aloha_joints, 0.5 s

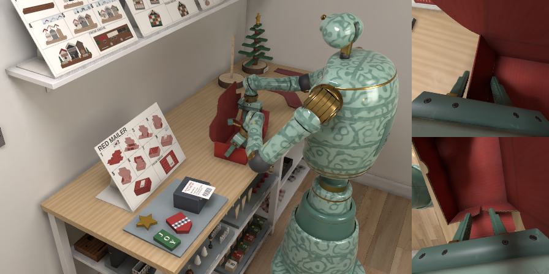R joints 52 22 -55 88 95 -120 -3, 477 -111 83, -4 9 -99, 100 8 -4, 38. L joints 38 20 -64 101 47 -118 102, 464 115 42, 45 20 -87, 8 -98 -19, 49. Torso joints 357. Base. Camera -250 1543 1143, 43 -72 -54, -86 -51 1
[0.665, 0.353, -1.114, 1.770, 0.827, -2.054, 1.784, 0.44, 0.903, 0.377, -0.965, 1.529, 1.654, -2.098, -0.054, 0.35, 0.357, 0.000, 0.000, 0.000]

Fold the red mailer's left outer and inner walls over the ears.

[0.655, 0.480, -1.089, 1.860, 0.823, -1.797, 1.731, 0.12, 0.894, 0.370, -0.966, 1.505, 1.636, -2.088, -0.072, 0.35, 0.357, 0.000, 0.000, 0.001]
